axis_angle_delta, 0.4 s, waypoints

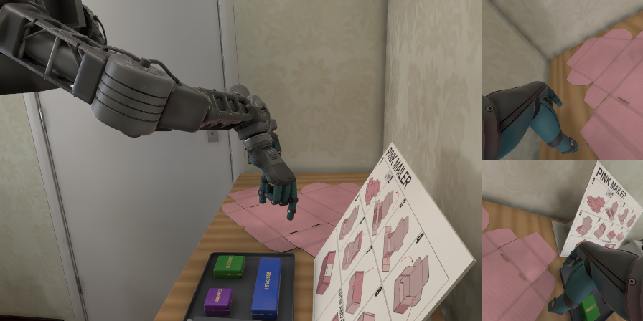R 531 -180 921, -12 10 -99, 55 -82 -15, 50, tips 15 2 124, 15 92 126, 6 43 74, -10 40 66. L 563 214 914, -16 4 -99, -98 -15 16, 51, tips 15 -2 125, 15 -93 126, 6 -43 74, -10 -40 66. Base. Camera 397 -1003 1283, 7 96 -28, 99 -10 -7

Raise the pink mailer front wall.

right position: 0.5 -0.8 -1.1; rotation: -0.41 0.60 0.69 1.9; gripper: 4.1; thumb: 0.0 0.6 -0.8; index: 0.0 -0.8 -1.2; middle: 0.0 0.0 0.1; ring: 0.0 -0.1 0.0
left position: 0.9 0.2 -1.4; rotation: 0.10 -0.97 -0.21 0.1; gripper: 4.1; thumb: 0.0 -0.8 -0.6; index: 0.0 0.9 -0.6; ring: 0.0 0.0 0.0
base: 0.0 0.0 0.0
